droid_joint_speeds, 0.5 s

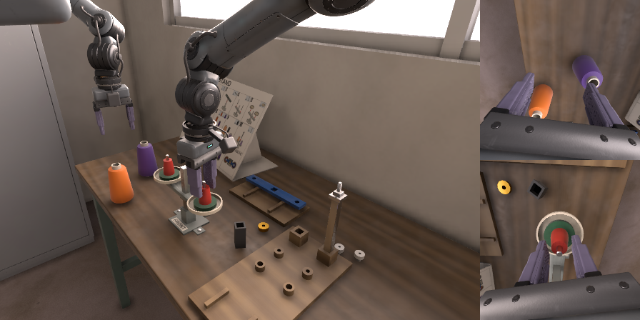R joints 78 16 -121 113 -62 -24 76, 289 -69 152, 0 0 -100, -95 -30 0, 36. L joints 76 76 -122 130 -54 -30 37, 234 341 178, -1 0 -100, 99 -14 -1, 76. Torso joints 553. Base. Camera -9 -593 528, 54 70 -46, 80 -61 1

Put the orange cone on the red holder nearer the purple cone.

[0.20, 0.36, 0.02, 0.30, -0.05, 0.06, -0.06, 0.57, -0.27, -0.65, -0.06, 0.07, -0.01, -0.41, 0.56, 0.19, 0.002, 0.000, 0.000, 0.000]
